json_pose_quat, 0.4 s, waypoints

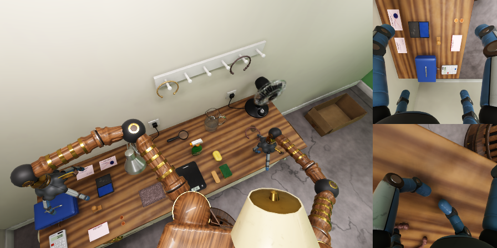R 731 -116 910, -10 -4 -99, -37 93 0, 27, tips 0 -24 163, 145 0 159, 0 23 163, -147 0 157. L -33 849 1377, 0 0 -100, 0 -100 0, 195, tips 0 110 179, 110 0 179, 0 -110 179, -110 0 179. Camera 23 233 2357, 44 18 -88, 36 -93 -1
{"right": {"position": [0.731, -0.116, 0.910], "rotation": [0.053, 0.187, -0.981, 0.011], "gripper": 0.027, "thumb": [0.000, -0.024, 0.163], "index": [0.145, 0.000, 0.159], "middle": [0.000, 0.023, 0.163], "ring": [-0.147, 0.000, 0.157]}, "left": {"position": [-0.033, 0.849, 1.377], "rotation": [0.001, 1.000, 0.000, -0.001], "gripper": 0.195, "thumb": [0.000, 0.110, 0.179], "index": [0.110, 0.000, 0.179], "middle": [0.000, -0.110, 0.179], "ring": [-0.110, 0.000, 0.179]}}

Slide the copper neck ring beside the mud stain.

{"right": {"position": [0.731, -0.122, 0.941], "rotation": [0.030, 0.187, -0.982, 0.006], "index": [0.146, 0.000, 0.158], "middle": [0.000, 0.024, 0.162], "ring": [-0.145, 0.000, 0.158]}, "left": {"position": [-0.032, 0.850, 1.377], "rotation": [0.000, 1.000, 0.000, -0.001]}}
